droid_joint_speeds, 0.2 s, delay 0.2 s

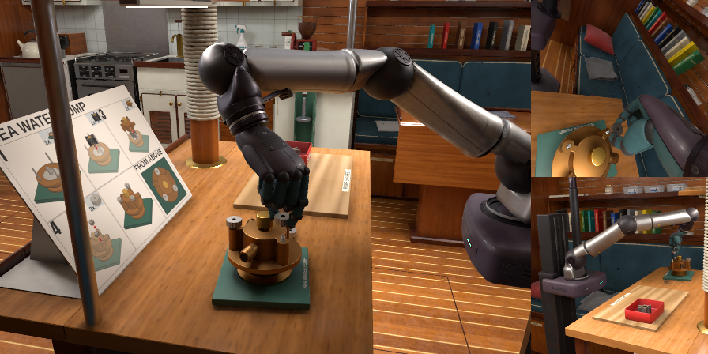R joints -13 59 60 42 -11 101 -95, 479 376 139, 0 0 -100, -86 51 0, 9, tips 15 30 124, 16 63 126, 6 45 63, -10 43 55, -22 42 51. Torso joints 580. Base. Camera 342 964 432, 25 -90 -36, -96 -27 1

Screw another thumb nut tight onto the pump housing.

[0.02, 0.02, -0.01, 0.05, -0.01, -0.05, -0.02, 1.00, 0.000, 0.000, 0.000, 0.000, 0.000, 0.000, 0.000, 0.000, 0.000, 0.000, 0.000, 0.000, 0.000, 0.000, 0.000, 0.000, 0.000, 0.000, 0.00]
